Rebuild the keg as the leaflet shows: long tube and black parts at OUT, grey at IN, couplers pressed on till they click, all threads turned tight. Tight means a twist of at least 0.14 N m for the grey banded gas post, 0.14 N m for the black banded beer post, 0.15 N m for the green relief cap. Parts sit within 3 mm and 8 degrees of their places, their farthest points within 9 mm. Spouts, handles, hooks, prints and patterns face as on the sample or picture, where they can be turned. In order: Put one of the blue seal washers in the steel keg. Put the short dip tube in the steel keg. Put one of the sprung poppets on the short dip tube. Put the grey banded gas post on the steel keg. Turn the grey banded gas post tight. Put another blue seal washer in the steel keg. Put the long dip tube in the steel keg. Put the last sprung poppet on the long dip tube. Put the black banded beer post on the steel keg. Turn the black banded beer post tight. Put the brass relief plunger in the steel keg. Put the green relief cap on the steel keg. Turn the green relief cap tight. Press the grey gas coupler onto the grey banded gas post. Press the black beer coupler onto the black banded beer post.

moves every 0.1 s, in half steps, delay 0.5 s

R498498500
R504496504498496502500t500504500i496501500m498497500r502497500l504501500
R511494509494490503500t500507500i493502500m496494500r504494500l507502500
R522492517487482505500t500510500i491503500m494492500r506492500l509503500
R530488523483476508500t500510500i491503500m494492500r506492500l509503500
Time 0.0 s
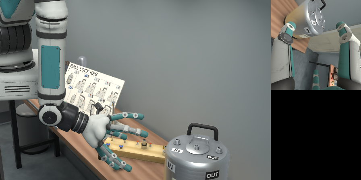C521 R497639492588547510524476406158t500410647i585472647m553573647r447573647l415472647e444508483

R533482526481474510500t500508500i490503500m494492500r506492500l510503500
R533480526479472508500t500506500i490503500m494492500r506492500l510503500
R531480530479472508500t500505500i490504500m494491500r506491500l510504500
R531478532479472508500t500506500i490504500m494491500r506491500l510504500
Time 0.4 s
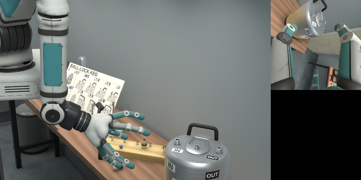C521 R500638494586549514531472409149t500418647i578474647m548567647r452567647l422474647e445506486

R528478533479472508500t500507500i490504500m494491500r506491500l510504500
R526478537479472508500t500507500i490503500m493491500r507491500l510503500
R524476539479472508500t500508500i489503500m493491500r507491500l511503500
R521476543479472506500t500508500i489503500m493491500r507491500l511503500
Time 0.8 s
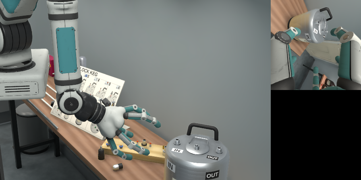C521 R507635500578558523551461423126t500427647i566478647m541556647r459556647l434478647e445499497

R519476546479472506500t500509500i489504500m493491500r507491500l511504500
R517478550481472506500t500508500i489504500m493491500r507491500l511504500
R514478554481472506500t500509500i489504500m493490500r507490500l511504500
R510480555479472506500t500510500i489504500m493490500r507490500l511503500
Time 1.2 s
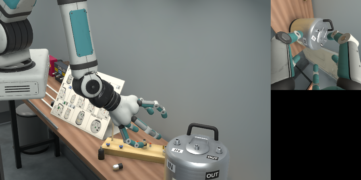C521 R514630508569567529568454444102t500436647i554483647m533546647r467546647l446483647e442492508

R505482559479472506500t500511500i489503500m493490500r507490500l511503500
R501484561479470506500t500511499i488503499m493491499r507491499l512504499
R497486560479470506500t500511499i488503499m493491499r507491499l512504499
R495490560479472504500t500511500i494502500m497495500r503495500l506502500
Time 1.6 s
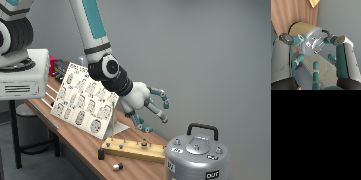C521 R518626520559574532580450467077t500447647i541487647m525535647r475535647l459487647e439488518

R493494562479472504500t500511500i495502500m497496500r503496500l505502500
R489496561479472504500t500511500i496502500m498496500r502496500l504501500
R486500557480472502500t500506500i498501500m499499500r501499500l502501500
R484504555480472500500t500508497i486505494m491488494r509488494l514504494
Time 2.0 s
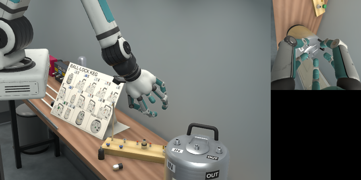C521 R518623533548582530587451495049t500461646i527491647m517524647r483524647l472491647e435485526

R484508555478472500500t500501500i499500500m499499500r501499500l501500500
R482510552478472498500t500503501
R482512550480472496500t500508497i492503496m495493496r505493496l508503496
R481516548480472496500t500500501i503499501m502502501r498502501l497499501
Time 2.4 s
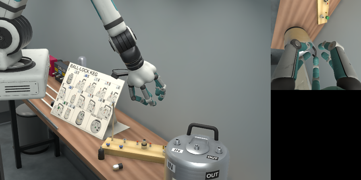C521 R515623548540588525586455525033t500474647i522493647m514519647r486519647l478493647e433484533

R481520544480472496500t500502499i499500499m499499499r501499499l501501499
R481524542481470494500t500497502i507498503m504506503r496506503l493498503
R481524542483470492500
R479526540483470492500
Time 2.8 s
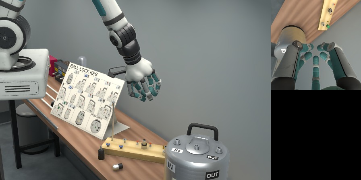C521 R512625559537591519578458547023t500479646i518494645m511515645r489515645l482494645e433484539

R478530538485470490500
R477532540487470489500
R477532540489468489500
R476534538489468489500
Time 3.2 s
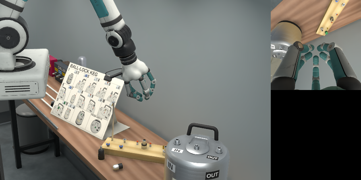C521 R509631569538592514563464569026t500478646i520494646m512517646r488517646l480494646e436485545

R472538533491468489500
R470540533491466489500
R468540533493466489500
R464542530495466489500
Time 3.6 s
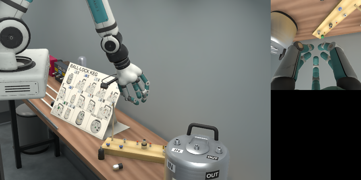C521 R504638578542590513541469586029t500478647i521493647m513518647r487518647l479493647e440489553

R461544528495466491500
R455542527497466492500
R453540527499468492500
R451538525501468492500
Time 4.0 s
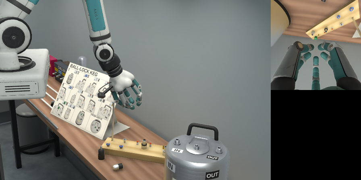C521 R498648587546587517515473595029t500478647i521493647m513518647r487518647l479493647e446495561

R458532519501472494500
R467522510500480496500
R479512504502490498500
R492502501502496498500
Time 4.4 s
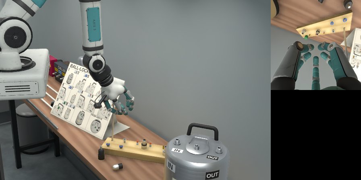C521 R489657594546585527489476596029t500478647i521493647m513518647r487518647l479493647e451503570

R498498498
R498498498500500500500
hold
R500502498498502504500
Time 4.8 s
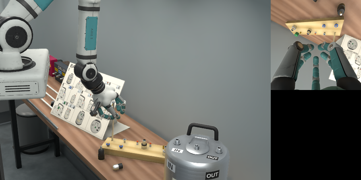C521 R482663597544583534473476593029t500478647i521493647m513518647r487518647l479493647e455509576

R502510500495504509500
R506520505494508515500
R509530509492512521500
R509534509489514525500
R511534509489516527500
